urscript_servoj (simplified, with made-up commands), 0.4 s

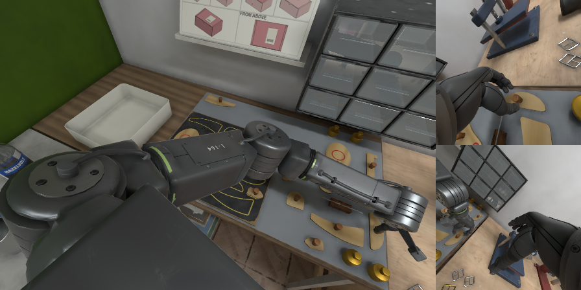R joints 129 114 -116 141 73 -53 18, 399 -340 292, 33 9 -94, 91 24 34, 81, tips 13 -10 103, 18 89 104, 3 90 105, -11 90 102, -24 88 86. L joints 67 -9 -94 64 41 -54 52, 516 -201 55, -1 0 -100, -82 58 1, 30, tips 13 -18 105, 20 -61 106, 5 -61 105, -9 -33 56, -18 -32 50. Torso joints 850. Base. Head 40 52. Camera 111 46 613, 47 40 -79, 64 -77 0
right: servoj([2.2500, 1.9937, -2.0201, 2.4537, 1.2723, -0.9258, 0.3065])
right: rq_move(0)
right: set_thumb([0.013, -0.010, 0.103])
right: set_index([0.018, 0.089, 0.104])
right: set_middle([0.003, 0.090, 0.105])
right: set_ring([-0.011, 0.090, 0.102])
right: set_little([-0.024, 0.088, 0.086])
left: servoj([1.1742, -0.1491, -1.6373, 1.1246, 0.7224, -0.9463, 0.9045])
left: rq_move(160)
left: set_thumb([0.013, -0.018, 0.105])
left: set_index([0.020, -0.061, 0.106])
left: set_middle([0.005, -0.061, 0.105])
left: set_ring([-0.009, -0.033, 0.056])
left: set_little([-0.018, -0.032, 0.050])
set_torso([0.850])
set_base([0.000, 0.000, 0.0000])
set_head([0.6994, 0.9082])

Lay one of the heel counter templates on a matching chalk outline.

left: servoj([1.1565, -0.1549, -1.6450, 1.0997, 0.7102, -0.9242, 0.9032])
left: rq_move(194)
left: set_thumb([0.013, -0.024, 0.105])
left: set_index([0.020, -0.054, 0.106])
left: set_middle([0.005, -0.056, 0.105])
set_base([0.000, 0.000, 0.0002])
